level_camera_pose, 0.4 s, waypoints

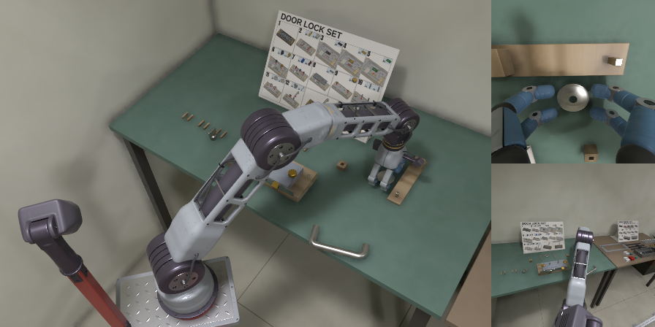R 304 1137 849, 0 100 0, -59 0 -80, 48, tips 19 -32 131, 18 32 131, -18 32 131, -18 -32 130. Base. Camera 1143, -8 77 63, 100 10 0
R576784462500600500441500420048t500500500i500500500m500500500r500500500 B500500500

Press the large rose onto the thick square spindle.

R576785462499600500440500420044t499503500i500497500m500496500r500504500
